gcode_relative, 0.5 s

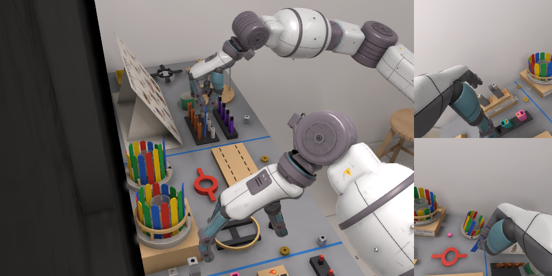R 778 -615 247, 9 16 -98, 94 -34 3, 0, tips 21 45 153, 25 62 154, 9 54 80. L 858 -54 331, 0 0 -100, -100 0 0, 119, tips 22 14 152, 30 -130 154, 6 -130 154. Base. Camera 1068 451 975, -21 -77 -61, -96 27 -1

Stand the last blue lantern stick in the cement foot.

T1 G91 G1 X112.4 Y-20.6 Z27.4 A0.2 B-0.5 C-7.0 S0.5
T1 M100 (thumb) 1.0 0.3 -0.1
T1 M100 (middle) 0.0 1.0 -1.5
